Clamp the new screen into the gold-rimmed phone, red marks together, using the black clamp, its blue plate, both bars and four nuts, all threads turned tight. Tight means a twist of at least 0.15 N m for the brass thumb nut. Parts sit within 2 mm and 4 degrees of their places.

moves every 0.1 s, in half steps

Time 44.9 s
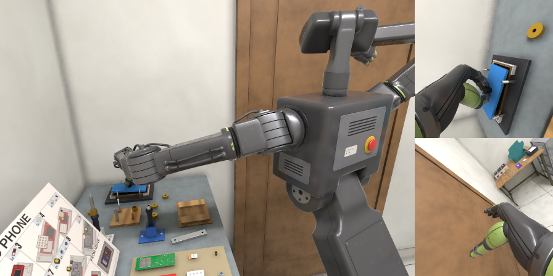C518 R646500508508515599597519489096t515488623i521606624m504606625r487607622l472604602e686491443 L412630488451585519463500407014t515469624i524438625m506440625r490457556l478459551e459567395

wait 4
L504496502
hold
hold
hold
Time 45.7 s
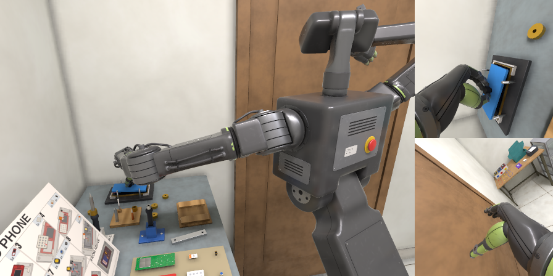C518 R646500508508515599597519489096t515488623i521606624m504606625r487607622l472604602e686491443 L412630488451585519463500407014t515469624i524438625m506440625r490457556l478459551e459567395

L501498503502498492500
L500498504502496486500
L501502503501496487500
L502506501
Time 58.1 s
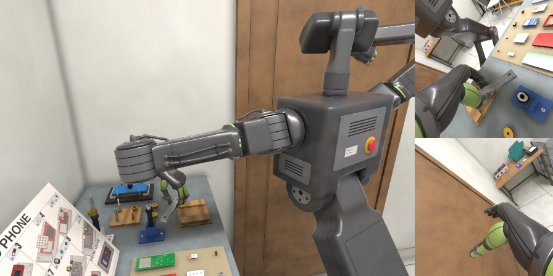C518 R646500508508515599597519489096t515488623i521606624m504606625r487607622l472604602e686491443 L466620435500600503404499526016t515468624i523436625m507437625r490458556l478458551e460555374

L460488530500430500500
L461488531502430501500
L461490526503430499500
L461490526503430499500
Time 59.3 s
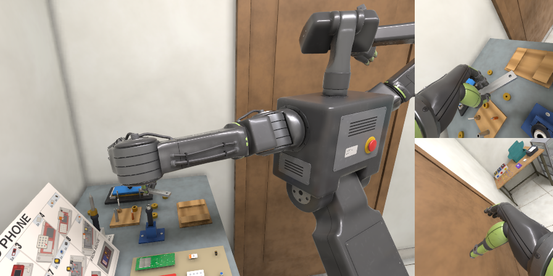C518 R646499507508515599597519489096t515488623i521606624m504606625r487607622l472604602e686491443 L441616452498600503476503403016t514468624i523437625m507437625r490457556l478458551e464549362

L466496526501430498500
L466496526501430498500
L465498528501432498500
L464498530501430498500
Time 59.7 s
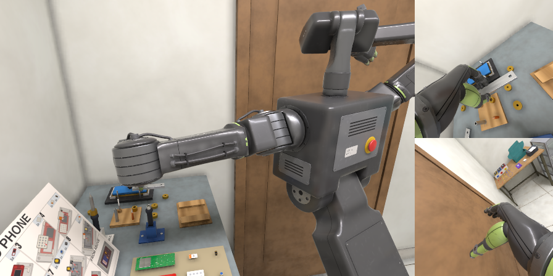C518 R646499507508515599597519489096t515488623i521606624m504606625r487607622l472604602e686491443 L433616457498600503527504404016t514468624i523437625m507437625r490457556l478458551e464550364

L463498531503430499500
L459498531502428501500e483514541
L459500531501428498500e483516551
L456500532503428499500e482518562
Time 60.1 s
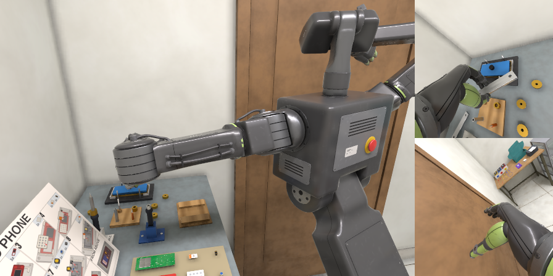C518 R646499507508515599597519489096t515488623i521606624m504606625r487607622l472604602e686491443 L424616464498600504572504431016t514468624i523437625m507437625r490457556l478458551e460553372

L456504532501428498500e483524574
L452504537501426498500
L449506538501428498500
L445512543501430498500
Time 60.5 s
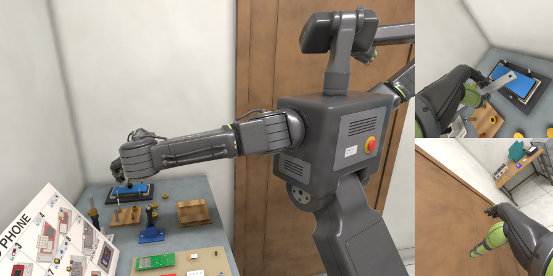C518 R646500508508515599597519489096t515488623i521606624m504606625r487607622l472604602e686491443 L413617472498600504597503477016t514468624i523437625m507437625r490457556l478458551e458559390

L442518544501432498500
L451524539501452498500
L462530529500476500500
L478528514
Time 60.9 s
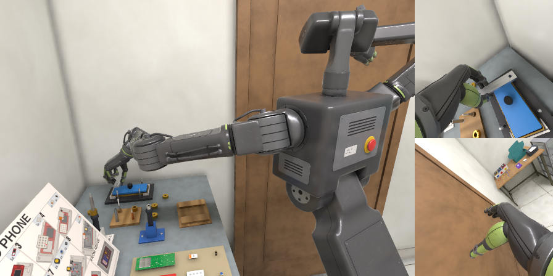C518 R645500508508515599597519489096t515488623i521606624m504606625r487607622l472604602e686491443 L403622479498600505599502511016t514468624i523437625m507437625r490457556l478458551e460564411

L494522504
hold
L503502499500498500500
L503498499
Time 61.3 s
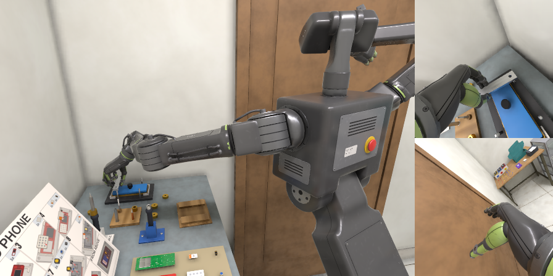C518 R646500508508515599597519489096t515488623i521606624m504606625r487607622l472604602e686491443 L401626481497600504599502513016t514468624i523437625m507437625r490457556l478458551e461566413

L503498499500500500500
L503496499t503476491i499512496m499512494
hold
hold
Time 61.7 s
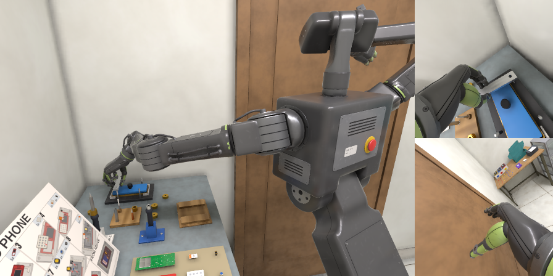C518 R646500508508515599597519489096t515488623i521606624m504606625r487607622l472604602e686491443 L401626481497600504599502513016t514468624i523437625m507437625r490457556l478458551e461566413

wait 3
L503496499
hold
hold
L503500499501498498500
L502504501499496497500
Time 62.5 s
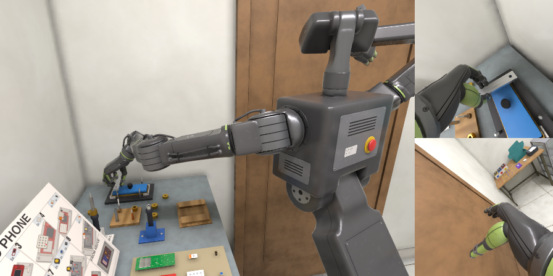C518 R646500508508515599597519489096t515488623i521606624m504606625r487607622l472604602e686491443 L401627481498600504599501514016t514468624i524437625m507437624r490457556l478458551e460566413

L502502501499496497500
hold
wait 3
L502498501
L501500503
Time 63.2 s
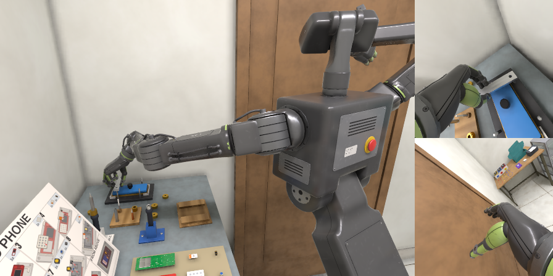C518 R646500508508515599597519489096t515488623i521606624m504606625r487607622l472604602e686491443 L401627481499600504599500516016t514468624i524437625m507437624r490457556l478458551e461566415

L502504501
L503508499
L501510498501500503500
L500508500t504476491m499511496
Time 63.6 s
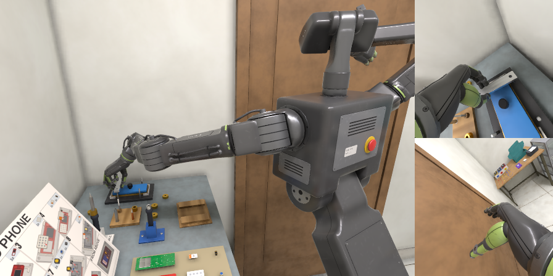C518 R646500508508515599597519489096t515488623i521606624m504606625r487607622l472604602e686491443 L401629481499600504599500516016t514468624i524437625m507437624r490457556l478458551e461567415

L502504501
hold
hold
hold
hold
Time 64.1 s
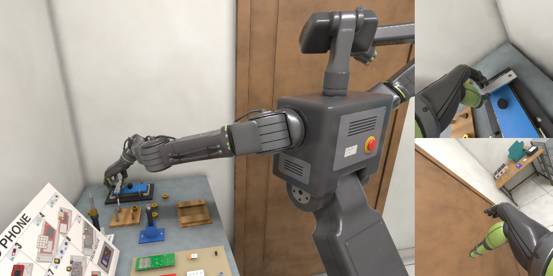C518 R646500508508515599597519489096t515488623i521606624m504606625r487607622l472604602e686491443 L401630481498600504599501516016t515468624i524437625m506437625r490457556l478458551e461568415

L503506499
L503514499
L503516499
L503512499
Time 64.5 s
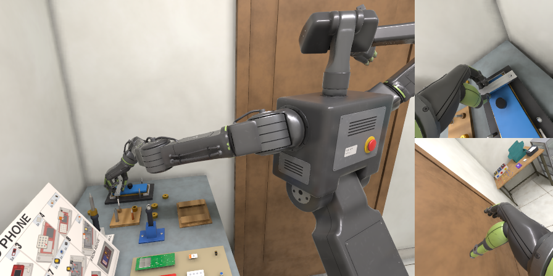C518 R646500508508515599597519489096t515488623i521606624m504606625r487607622l472604602e686491443 L401633481498600504599501516016t515468624i524437625m506437625r490457556l478458551e462569416

hold
hold
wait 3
L500498500t502488496i499506498m499506498
L500494500t500501500i500501500m500501500
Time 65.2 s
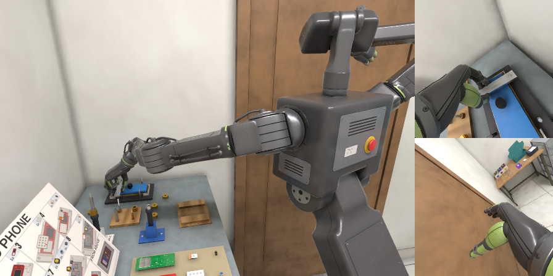C518 R646500508508515599597519489096t515488623i521606624m504606625r487607622l472604602e686491443 L401634481498600504599501516017t515468624i524437625m506436625r490457556l478458551e462569416

L502480501t500502500i500498500m500498500e495484497
L503464499t500503500i500496500m500496500
L507452490t500505500i500494500m500494500r500501502l500501501
L512450479t500505500i500496500m500496500r500500504l501503503
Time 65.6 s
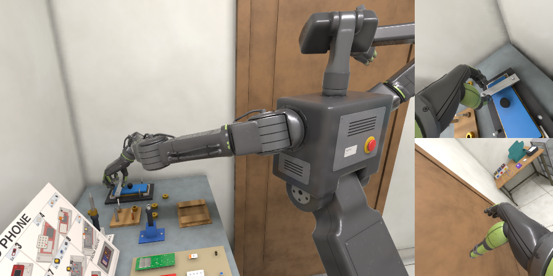C518 R646500508508515599597519489096t515488623i521606624m504606625r487607622l472604602e686491443 L402626480498600504599501515027t515474624i524431625m506431625r490458557l478459551e460566414

L523458460r500501503l501502505
L533472443r500503504
L533486445r500502504
L527494457r500502504l500499503
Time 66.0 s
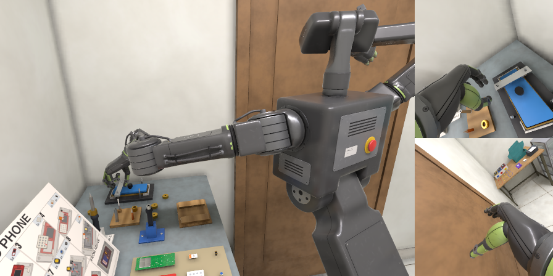C518 R646500508508515599597519489096t515488623i521606624m504606625r487607622l472604602e686491443 L408621469498600505599502516030t515476624i524431625m506430625r490460563l478461556e458562400

L518498471r500500502
L512498484r500500502l500500502
L506498492
Lr500500502l501500501
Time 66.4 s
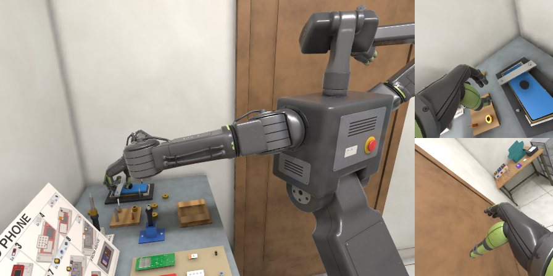C518 R646500508508515599597519489096t515488623i521606624m504606625r487607622l472604602e686491443 L410621466498600504599501516030t515476624i524430625m506430625r490460565l478460558e458562394

L502498501l501500501
hold
Ll500501501
hold
B504501500
B514504501
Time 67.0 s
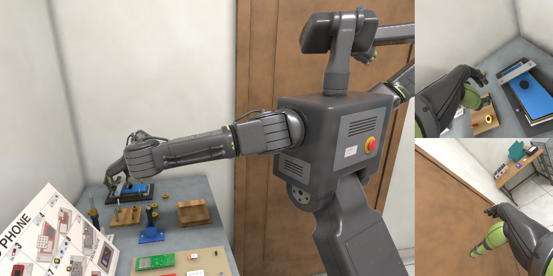C518 R646500508508515599597520489096t515488623i521606624m504606625r487607622l472604602e686491443 L410621466498600504599501516030t515476624i524430625m506430625r490460566l478461560e457562395

B526507501
B531508501
B526507501
B513503500
